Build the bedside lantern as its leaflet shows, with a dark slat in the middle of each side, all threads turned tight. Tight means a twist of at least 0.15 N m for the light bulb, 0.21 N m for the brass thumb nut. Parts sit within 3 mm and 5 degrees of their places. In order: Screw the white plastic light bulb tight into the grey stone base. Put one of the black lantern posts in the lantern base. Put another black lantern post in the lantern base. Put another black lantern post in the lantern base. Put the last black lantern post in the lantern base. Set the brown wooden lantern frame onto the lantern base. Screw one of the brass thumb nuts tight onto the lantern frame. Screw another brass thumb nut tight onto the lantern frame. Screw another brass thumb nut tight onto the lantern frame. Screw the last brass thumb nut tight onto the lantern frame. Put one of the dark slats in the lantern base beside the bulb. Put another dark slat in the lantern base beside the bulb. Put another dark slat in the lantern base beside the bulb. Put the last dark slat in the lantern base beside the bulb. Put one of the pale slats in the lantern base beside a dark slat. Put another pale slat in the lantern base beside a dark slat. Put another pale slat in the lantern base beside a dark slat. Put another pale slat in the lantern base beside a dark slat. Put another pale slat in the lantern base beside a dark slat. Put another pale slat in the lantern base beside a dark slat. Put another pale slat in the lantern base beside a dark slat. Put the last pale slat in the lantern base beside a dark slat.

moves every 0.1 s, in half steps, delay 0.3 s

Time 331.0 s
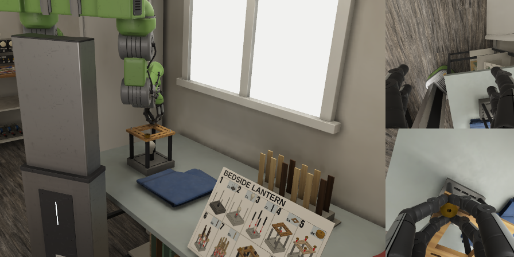C520 R453651706500600500590500457000t518491645i518505645m482506647r482494646e450599630 L329617731501600500585500553126t518574647i518426647m482426647r482574647e345582660

R502498499501604502500
R502498499501604502500
R502498499500604500500
R502498499500604500500
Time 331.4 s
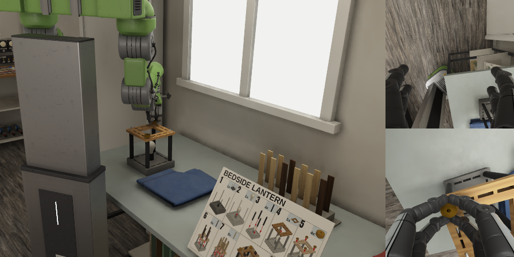C520 R453651706500600500534500406000t519491645i518504645m482505647r482494646e450602630 L329617731501600500585500553126t518574647i518426647m482426647r482574647e345582660

R502498499500604500500
R502498499500604500500
R503498497500602500500
R503498497500604500500
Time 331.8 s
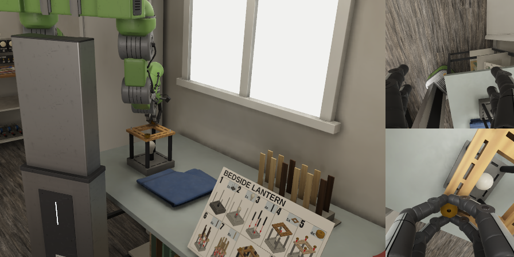C520 R453651706500600500449500414000t519491645i518504645m482505647r482494646e450606631 L329617731501600500585500553126t518574647i518426647m482426647r482574647e345582660

R503498497500604500500
R503498497500604500500
R505498496500604500500
R505498496500604500500
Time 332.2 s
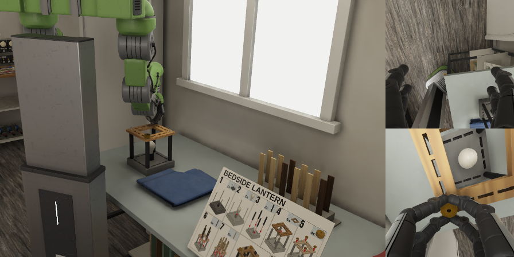C520 R453651706500600500406500465000t519491645i518504645m482505647r482494646e450608631 L329617731501600500585500553126t518574647i518426647m482426647r482574647e345582660

R505498496500604500500
R505498496500604500500
R503498495500604500500
R503500495500604500500
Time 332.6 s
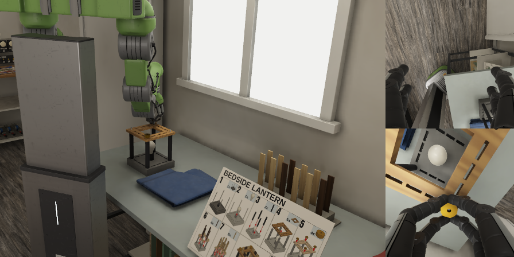C520 R453651707500600500413500550000t519492645i518504645m482505647r482494646e450610632 L329617731501600500585500553126t518574647i518426647m482426647r482574647e345582660

R503500495500604500500
R503498495500604500500
R503498495500604500500
R500500494500604500500
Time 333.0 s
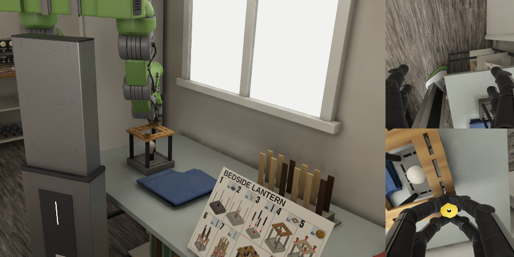C520 R453651707500600500464500593000t519492645i518504645m482505647r482494646e450612632 L329617731501600500585500553126t518574647i518426647m482426647r482574647e345582660

R500500494501604502500
R500500494501604502500
R500498494500598500500
R500498494500560500500
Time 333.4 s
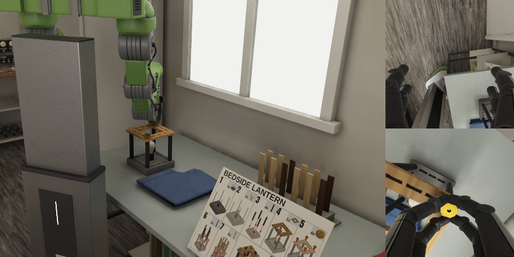C520 R453651707501600500541500591000t519492645i518504645m482505647r482494646e450613633 L329617731501600500585500553126t518574647i518426647m482426647r482574647e345582660

hold
hold
R500498494498500501500
hold
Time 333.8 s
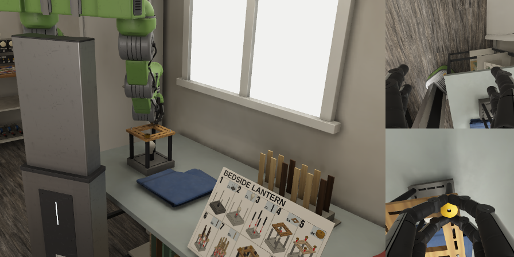C520 R453651707501600500583499556000t519492645i518504645m482505647r482494646e450614633 L329617731501600500585500553126t518574647i518426647m482426647r482574647e345582660

hold
R499500496500496500500t500504498i500493496m500489495r500509496
Rt500501500i500497499m500496499r500503499
R500498494500500500500t500499500i500501500m500501500r500499500
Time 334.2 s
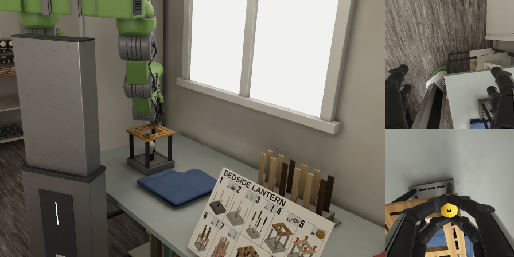C520 R453651707500600500583500555000t519492645i518504645m482505647r482494646e450614633 L329617731501600500585500553126t518574647i518426647m482426647r482574647e345582660

R500498494500504500500t500498500i500501500m500501500r500499500
R500500497500500500500t500498500i500502500m500502500r500498500
R502500496500488500500t500498500i500502500m500502500r500497500
R502498496500450500500t500494500i500508500m500507499r500492500
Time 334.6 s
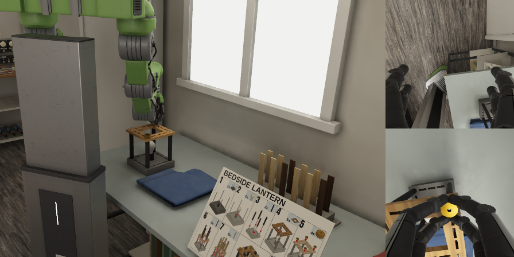C520 R453651706500600500584500555000t519490645i518505646m482507647r482493646e450614633 L329617731501600500585500553126t518574647i518426647m482426647r482574647e345582660

R502498496500410500500t500493501i500513501m500513499r500489501
R502498496500394500500t500495501i500514501m500510500
R502498496500392500500i500508501m500506500r500496500
R502498499500390500500i500502500m500501500r500499500
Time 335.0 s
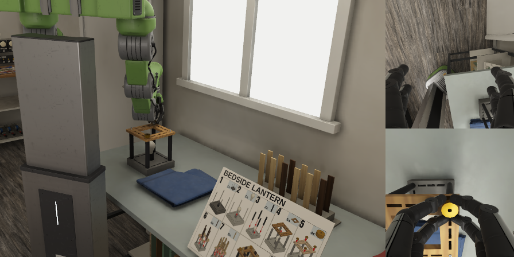C520 R453651706501600500559500581011t519485646i518512646m482513646r482486646e450614633 L329617731501600500585500553126t518574647i518426647m482426647r482574647e345582660

R502500499500390500500t500499500
R502498499500392500500i500498500
R500498497500392500500
R500498497500390500500
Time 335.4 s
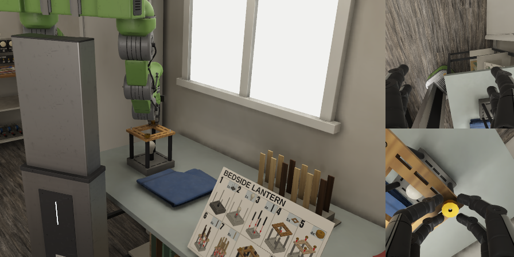C520 R453651706501600500491500600021t519483646i518519646m482519647r482482646e450613633 L329617731501600500585500553126t518574647i518426647m482426647r482574647e345582660

R502500496500390500500
R502498496500390500500
R502498496500392500500
R502498499500392500500
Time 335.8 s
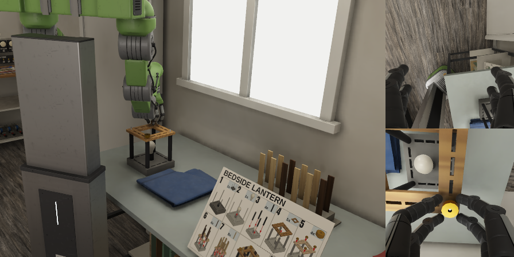C520 R453651706500600500421500561020t519482646i518518646m482519647r482482646e450611632 L329617731501600500585500553126t518574647i518426647m482426647r482574647e345582660

R502500499500392500500
R500498497500390500500
R502498496500390500500
R500498497500392500500
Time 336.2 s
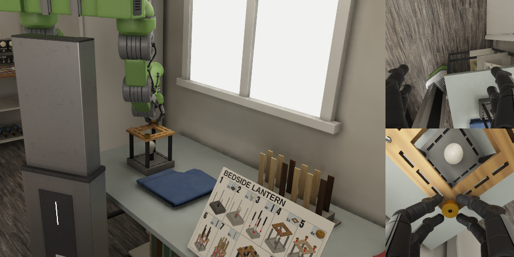C520 R453651706500600500403500474020t519482646i518518646m482519647r482482646e450609632 L329617731501600500585500553126t518574647i518426647m482426647r482574647e345582660

R500500497502392499500
R500498497502390499500
R500498497500390500500
R502498499500390500500
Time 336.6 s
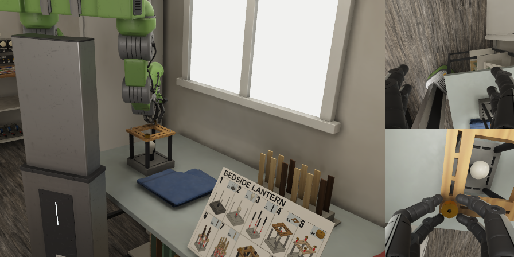C520 R453651706500600500453500412020t519482646i518518646m482519647r482482646e450606631 L329617731501600500585500553126t518574647i518426647m482426647r482574647e345582660

R503500497500392500500
R503500497500392500500
R500498497500392500500
R500498497500390500500
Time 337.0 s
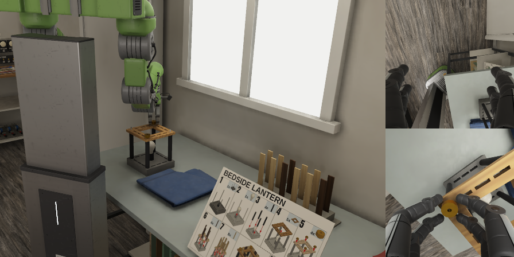C520 R453651706500600500524500403020t519482646i518518646m482519647r482482646e450604631 L329617731501600500585500553126t518574647i518426647m482426647r482574647e345582660

R502498496500390500500t500502500i500498500m500497500r500502500
R502498496501392502500t500504500i500495500m500495500r500505500
R500498497501400502500
R502498499500434500500t500504500i500495500m500495500r500505500
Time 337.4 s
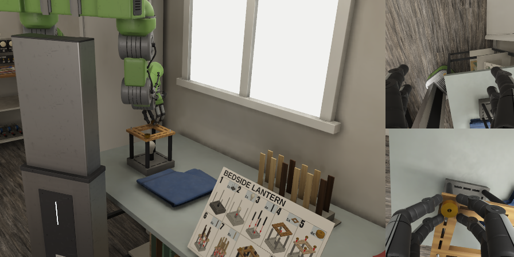C520 R453651706501600500587499451020t519482646i518518646m482518647r482482646e450601630 L329617731501600500585500553126t518574647i518426647m482426647r482574647e345582660

R502500499500472500500t500504500i500495500m500495500r500505500
R502500499500492500500t500504500i500495500m500495500r500505500
R502498496500496500500t500504500i500495500m500495500r500505500
R502498496t500504500i500495500m500495500r500505500
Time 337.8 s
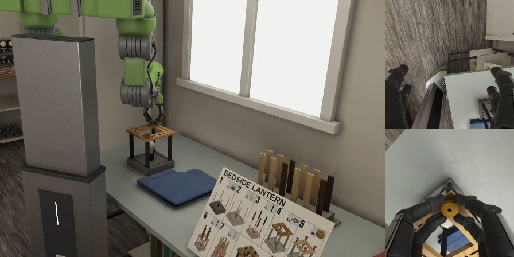C520 R453651706500600500600500509010t519487646i518513647m482513647r482487647e450598630 L329617731501600500585500553126t518574647i518426647m482426647r482574647e345582660

R500498497500496500500t500504500i500499500m500495500r500505500
Rt500505500m500496500r500501500
R502500496500504500500t500501500i500497499m500498499r500503499
R503500497500540500500t500503498i500491496m500493496r500508496
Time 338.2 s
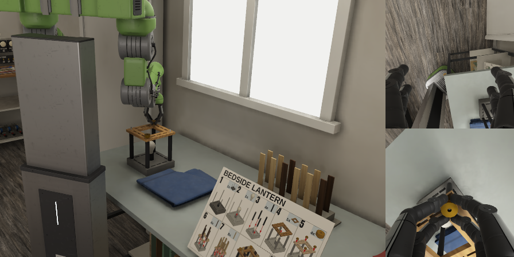C520 R453651706500600500599500513001t519491647i518508647m482508647r482492647e450598630 L329617731501600500585500553126t518574647i518426647m482426647r482574647e345582660

R503500497501580502500t499505497i500488495m500490495r500511495
R500498497503600500500t499507497i500488495m500488495r500512495
R500498497502604499500t500508496i500488495m500489495r500511495
R500498497500604500500i500488495m500488495r500511495
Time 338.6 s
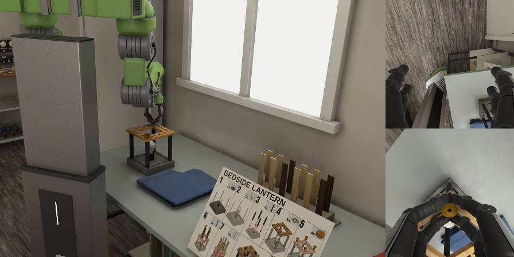C520 R453651706500600500600500493000t519493646i518506646m482506646r482494647e450598630 L329617731501600500585500553126t518574647i518426647m482426647r482574647e345582660

R500496497500604500500t500508496m500488494r500511494
R502496499500604500500i500489495
R502496499500604500500
R502496499500604500500r500511495
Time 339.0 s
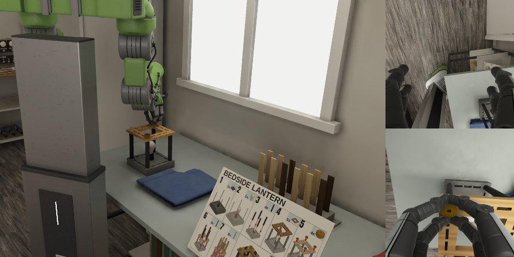C520 R453652706500600500558500419000t519494646i518503645m482503646r482497645e450602630 L329617731501600500585500553126t518574647i518426647m482426647r482574647e345582660

R502496499500604500500
R502498499502604499500
R503498497502604499500
R503498497500604500500
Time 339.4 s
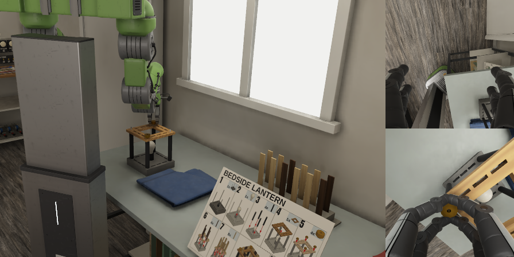C520 R453652706500600500494500400000t519495645i518502646m482504646r482497645e450604631 L329617731501600500585500553126t518574647i518426647m482426647r482574647e345582660

R503498497500604500500
R503498497500604500500
R503498497501604502500
R503498497500604500500
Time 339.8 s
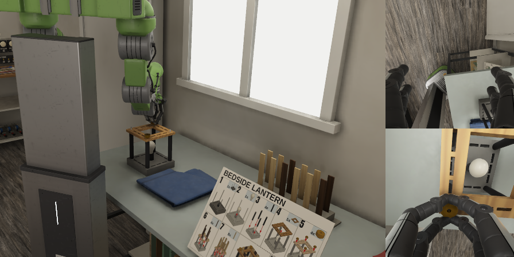C520 R453652706500600500419500441000t519495645i518502646m482504646r482498645e450608631 L329617731501600500585500553126t518574647i518426647m482426647r482574647e345582660

R505498496500604500500
R502498496500604500500
R502498496500604500500
R503498495500604500500
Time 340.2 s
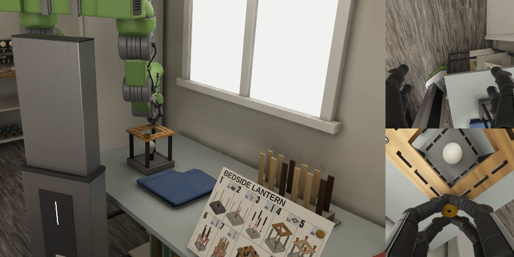C520 R453652706500600500400500505000t519495645i518502646m482504646r482498645e450609632 L329617731501600500585500553126t518574647i518426647m482426647r482574647e345582660

R503498495500604500500
R502498496500604500500
R502498496500602500500
R502498496500602500500
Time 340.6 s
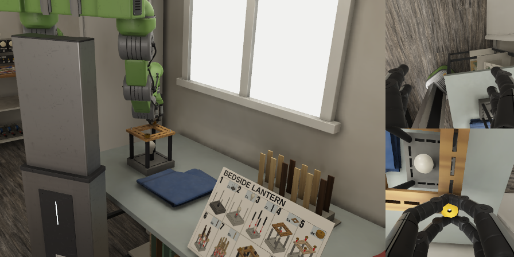C520 R453652707500600500441500581000t519495645i518503646m482505646r482498645e450612632 L329617731501600500585500553126t518574647i518426647m482426647r482574647e345582660

R502498496500604500500
R502498496501604502500
R502498496501604502500
R502498496500604500500
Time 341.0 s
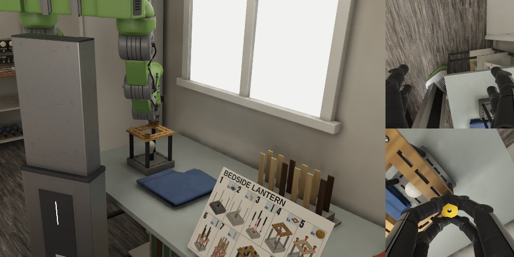C520 R453652707500600500504500600000t519495645i518503646m482505646r482498645e450613633 L329617731501600500585500553126t518574647i518426647m482426647r482574647e345582660

R500498494500596500500
R502498496500560500500
R502498496500522500500
R500498494500504500500
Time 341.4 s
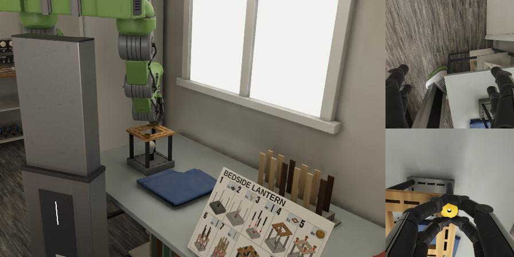C520 R453652706500600500579500562000t519495645i518502646m482505646r482498645e450614633 L329617731501600500585500553126t518574647i518426647m482426647r482574647e345582660

hold
Rt499507497
R502498496500496500500t499502498i500496497m500493496r500504497
Rt499494500i500507500m500505499r500493500
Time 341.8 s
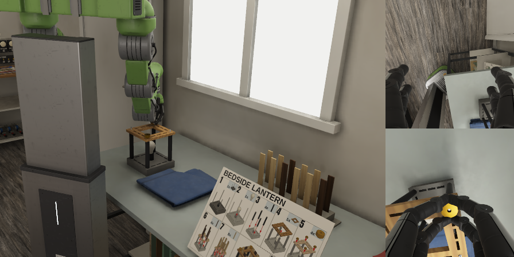C520 R453652706500600500585500553000t519495645i518502646m482505646r482498645e450614633 L329617731501600500585500553126t518574647i518426647m482426647r482574647e345582660

R499498496500500500500t499488501i500515501m500513501r500485501
R499496496500504500500t499488501i500516501m500514501r500484501
R502496496500500500500t500492501i500515501m500512501r500485501
R503498497500488500500i500507501m500505501r500493501
R502498499500450500500t500500501i500501500m500501500r500499500
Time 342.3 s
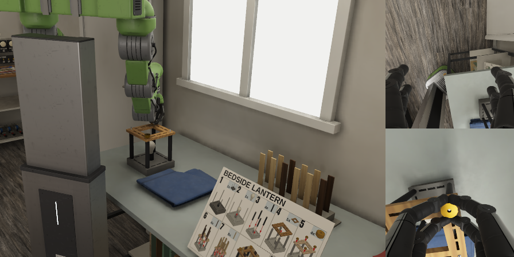C520 R453652706500600500584500554002t519489646i518507645m482508645r482493645e450614633 L329617731501600500585500553126t518574647i518426647m482426647r482574647e345582660

R500498497500412500500t500501500i500498500r500501500
R500498497500394500500m500499500r500502500
R500498497500392500500
R502498496500392500500
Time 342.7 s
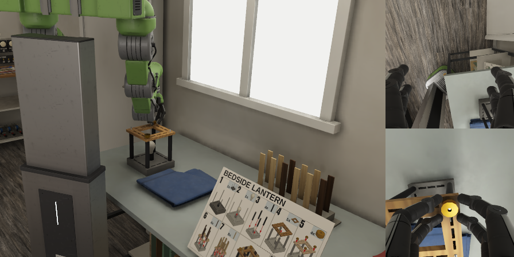C520 R453651706501600500568500573022t519481647i518520647m482519647r482481646e450614633 L329617731501600500585500553126t518574647i518426647m482426647r482574647e345582660

R503498497500392500500
R503498497500392500500
R502498499500392500500
R500500497498392501500
